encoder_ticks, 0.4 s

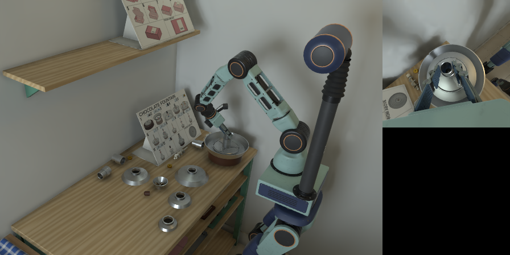R joints -7 41 -18 106 -33 53 134, 425 -222 944, -29 -58 -76, -89 45 0, 37. Torso joints 399. Base. Camera -223 1291 1897, 43 -75 -50, -85 -53 6
1968,2519,1842,3257,1667,2654,3571,37,399,0,0,2048

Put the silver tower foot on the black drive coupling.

1974,2517,1844,3256,1671,2652,3563,62,399,0,0,2048
